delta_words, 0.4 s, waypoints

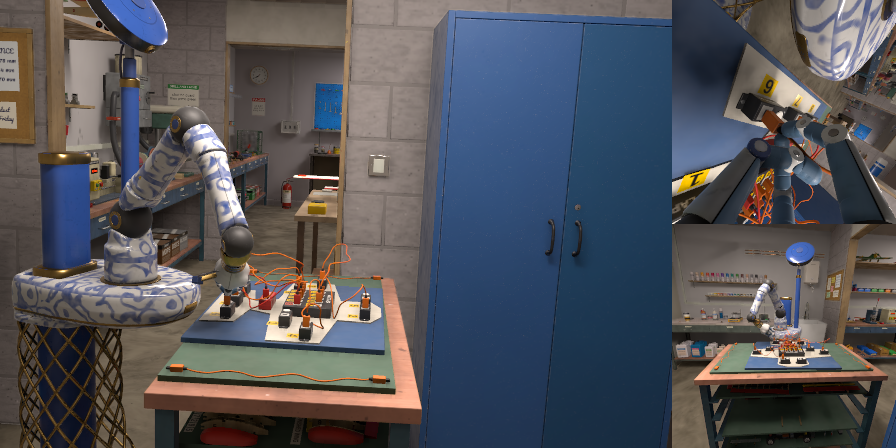R -263 451 1668, -19 66 72, 5 -73 68, 13, tips 0 29 102, 8 2 140, -8 1 140. Base. Camera 555, 1 15 99, 100 -4 0

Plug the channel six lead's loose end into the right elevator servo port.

R left 2 down 3 away 2 tipaway 0 close 13t500499497i489497493m511497493 B500500500
